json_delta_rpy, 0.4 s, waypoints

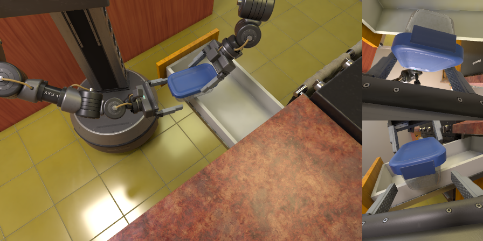R 382 345 829, -22 97 -14, 97 22 1, 110. L 362 436 880, 17 -71 -69, 97 22 1, 97. Camera 863 305 1594, -44 6 -90, 15 99 -1

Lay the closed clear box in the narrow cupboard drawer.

{"right": {"position": {"x": 38.8, "y": -76.7, "z": 20.0}, "rotation": {"roll": 0.1, "pitch": 0.6, "yaw": 0.2}}, "left": {"position": {"x": -30.5, "y": 65.4, "z": 10.0}, "rotation": {"roll": -0.5, "pitch": 0.2, "yaw": 12.7}, "grip": 0.80}}
